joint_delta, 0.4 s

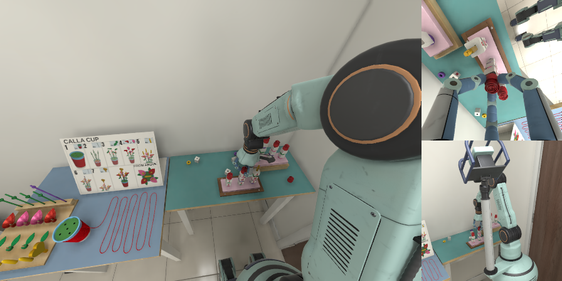R joints 0 13 120 0 38 -124, 388 -3 953, 0 0 -100, -55 83 0, 23, tips 0 -20 146, 18 10 145, -16 9 146. Torso joints 272. Base. Camera 53 199 1523, 69 -9 -72, -13 -99 0

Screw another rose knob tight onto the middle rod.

R502498502502500991485t500506497i492495496m508496496 B500500500
